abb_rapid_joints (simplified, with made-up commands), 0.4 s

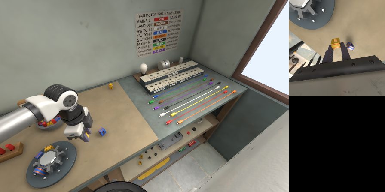R joints -77 108 83 133 72 83 -123, 581 43 95, 1 0 -100, 92 -40 1, 24. Torso joints 605. Base. Head -30 43. Camera 242 -41 553, 64 -36 -68, -49 -87 0
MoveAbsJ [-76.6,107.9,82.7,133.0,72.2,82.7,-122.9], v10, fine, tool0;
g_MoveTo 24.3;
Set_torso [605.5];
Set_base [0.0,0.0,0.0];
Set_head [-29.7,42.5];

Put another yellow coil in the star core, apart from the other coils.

MoveAbsJ [-85.5,107.8,87.7,130.6,74.9,80.2,-133.6], v200, fine, tool0;
g_MoveTo 15.4;
Set_base [-0.1,0.0,0.0];
